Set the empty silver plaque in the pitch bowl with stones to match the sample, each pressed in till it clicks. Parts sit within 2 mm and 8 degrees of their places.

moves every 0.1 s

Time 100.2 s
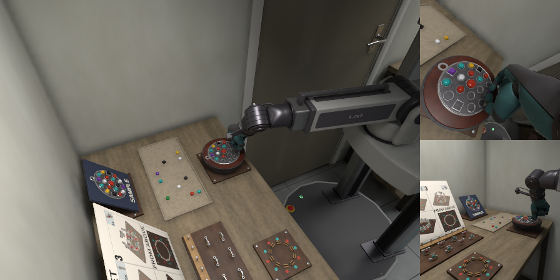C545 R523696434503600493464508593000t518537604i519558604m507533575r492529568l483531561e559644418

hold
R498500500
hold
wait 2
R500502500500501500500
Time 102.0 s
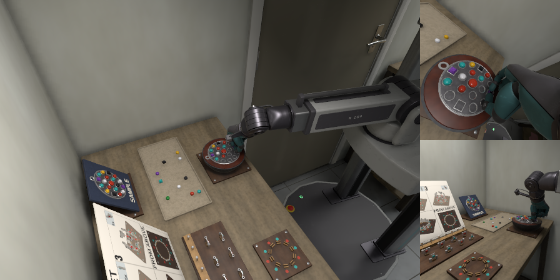C545 R522697433503600493465507593000t518537604i520557603m507533575r492529568l483531561e559645418

hold
Rt500502499i500496498
Rt500502500i500497499
R499500500
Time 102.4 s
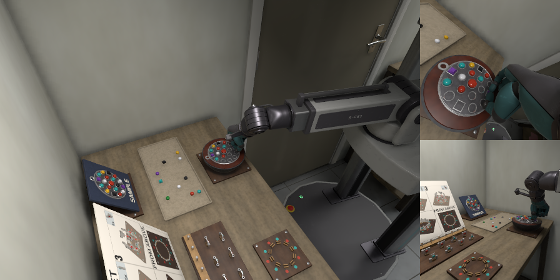C545 R522697434503600493465507593000t518539602i520555602m507533575r492529568l483531561e558645418

R499499500
R500498500t499501500i500497499
R500498500t500502500
R499498500i500498499
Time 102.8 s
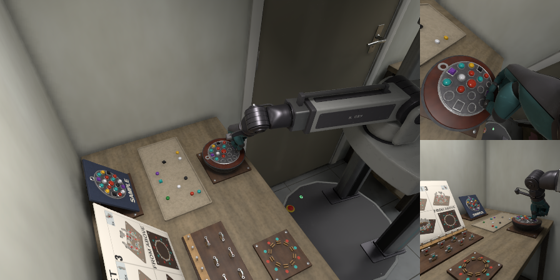C545 R523696433503600493465507593000t518540603i520553602m507533575r492529568l483531561e559644418

Rt500502500
Rt500502499
Ri500498499
Rm500500501r499500499
R499499500t500498501i500503501m500501503r499500503l500500502
R499498500t500494501i499508502m500500507r499501507l500501508
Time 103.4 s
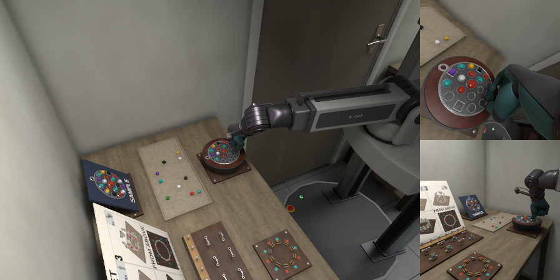C545 R522696433503600493465507593000t518540603i520553602m507533576r492529569l483531561e558644418

R499495500t500493502i499509502m499503509l499501508
R495493500t500494503i499507502r500502506
R485492500t500497500m499503505
R473493501m500501503l500501502
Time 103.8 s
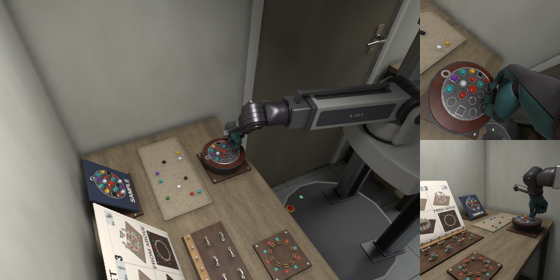C545 R520693433503600493465507593001t518533605i519562605m506536585r492531578l482531569e556641417

R461497501501501500500
R453501500502502501500
R449504500502502501500
R448507500502502501500
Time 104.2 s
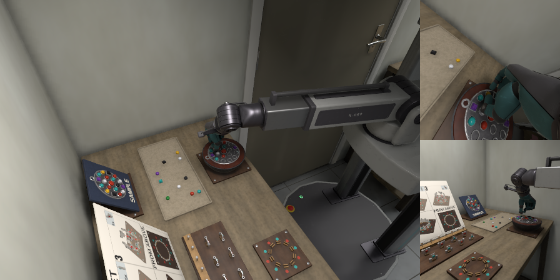C545 R499693433503600495467505594001t518533604i519563605m506536587r492532578l482532570e537641416

R447511500502502501500
R449515500502502502500
R452519500502502502500
R459522500502501501500
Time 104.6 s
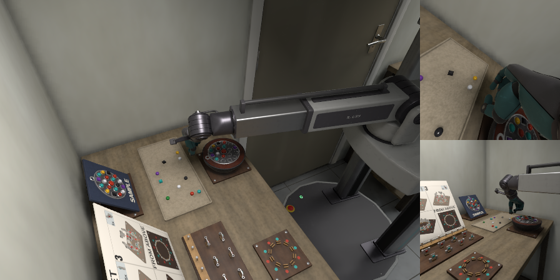C545 R478700433502600498470502595001t518533604i519563605m506536587r492532578l482532570e515647413

R469524500502501501500
R481523500502502501500
R491518500
R497512501
